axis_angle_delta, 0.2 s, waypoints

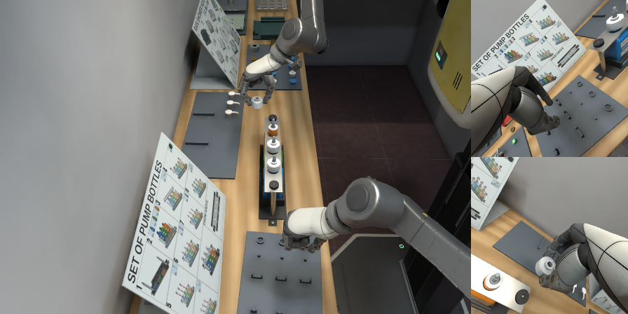R 553 -195 1050, 0 0 -100, 100 -1 0, 30, tips 15 28 134, 25 74 135, 7 73 135, -12 47 60. L 451 291 1014, 0 0 -100, -97 26 0, 12, tips 15 -31 134, 16 -71 136, 7 -47 80, -11 -44 71. Base. Camera 550 769 1760, 6 -71 -70, -100 -4 -4

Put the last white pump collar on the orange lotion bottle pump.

right position: -3.0 4.0 1.4; rotation: -0.60 0.55 0.58 0.6; gripper: 1.5; thumb: 0.0 1.2 -0.3; index: -0.1 -0.6 -0.1; middle: 0.0 -0.5 -0.1; ring: 0.0 -0.1 0.0
left position: 0.0 0.0 0.0; rotation: -0.99 -0.02 -0.11 0.1; gripper: 1.1; thumb: 0.0 0.0 0.0; index: 0.0 0.1 0.0; middle: 0.0 0.0 0.0; ring: 0.0 0.0 0.0
base: 0.0 0.0 0.0
